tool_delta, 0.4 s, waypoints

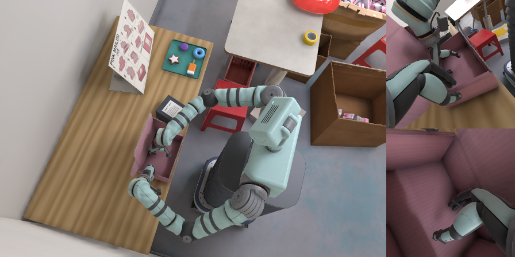R -41 1553 447, 38 93 1, -92 38 -3, 58, tips 13 3 104, 17 73 105, 4 73 105. L -71 1480 309, 14 99 -1, -9 0 -100, 16, tips 12 -25 104, 16 -53 105, 4 -55 104. Base. Camera 2380, 8 93 35, 100 -8 0

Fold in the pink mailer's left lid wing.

R499503511504499500509i502509500m499510499 L480544500508523474531t501515500i501484500m499485501 B500500500
